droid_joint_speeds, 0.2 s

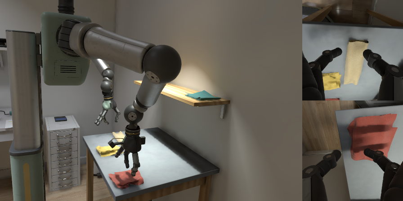R joints 78 62 -124 132 -58 -33 58, 272 -280 85, -1 -1 -100, -7 100 -1, 44, tips 0 -32 145, 23 103 129, 0 30 146, -23 102 129. L joints 92 67 -138 128 -39 -29 -40, 344 301 93, 15 -8 -99, 99 8 15, 40, tips 0 30 145, 23 -100 132, 0 -28 147, -23 -100 131. Torso joints 871. Base. Camera -15 -1034 560, 42 88 -22, 91 -42 7

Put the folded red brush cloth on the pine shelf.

[-0.04, -0.01, 0.00, -0.04, 0.04, -0.01, -0.03, 0.65, 0.000, 0.000, 0.000, 0.000, 0.000, 0.000, 0.000, 0.000, 0.000, 0.000, 0.000, 0.000, 0.00, 0.00, 0.00, 0.00, 0.00, 0.00, 0.00, 0.68, 0.000, 0.000, 0.000, 0.000, 0.000, 0.000, 0.000, 0.000, 0.000, 0.000, 0.000, 0.000, 0.000, 0.000, 0.000, 0.00]
